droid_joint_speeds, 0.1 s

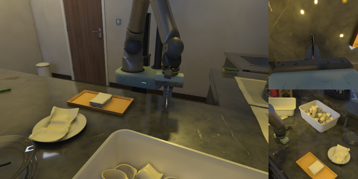R joints -34 27 7 116 -6 36 38, 387 289 37, 0 0 -100, 12 -99 0, 6. Torso joints 507. Camera 987 349 346, -86 -30 -41, -34 94 2

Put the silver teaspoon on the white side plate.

[0.33, -0.24, 0.04, -0.12, 0.04, 0.34, -0.48, 0.96, 0.000]
